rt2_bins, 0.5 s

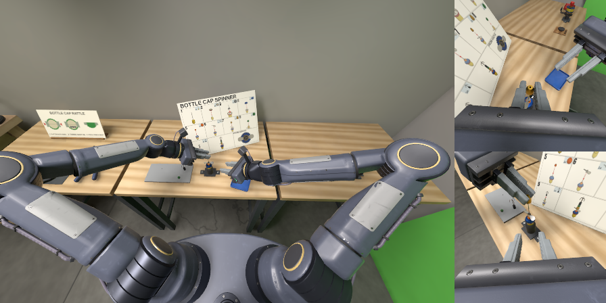R 419 19 134, 45 68 -57, 83 -55 0, 31. L 473 106 152, 30 -77 -56, -93 -37 0, 15. Base. Camera 50 2 685, 64 2 -77, 3 -100 0

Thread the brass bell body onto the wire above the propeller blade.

0 128 128 128 128 128 128 184 128 128 122 128 128 128 232 128 128 128
